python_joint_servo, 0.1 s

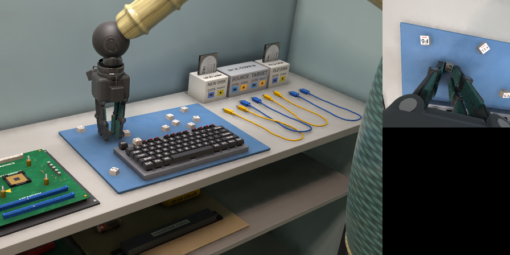R joints 119 -4 37 82 -41 -50 71, 786 131 29, -1 0 -100, -31 -95 0, 22. Torso joints 583. Base. Camera -138 889 616, 59 -68 -43, -73 -68 8
arm.servo_j([2.069, -0.075, 0.649, 1.433, -0.714, -0.869, 1.239])
arm.gripper.move(0.022)
torso.move(0.583)
base.move(0.000, 0.000, 0.000)

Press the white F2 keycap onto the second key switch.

arm.servo_j([2.067, -0.077, 0.647, 1.432, -0.715, -0.866, 1.240])
